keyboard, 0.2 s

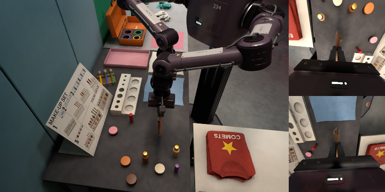R 79 747 735, 0 100 0, 99 0 -13, 6. L 54 747 562, 0 100 0, -99 0 12, 6. Base. Camera 963, -2 74 67, 100 3 0

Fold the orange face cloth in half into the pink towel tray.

R> z2
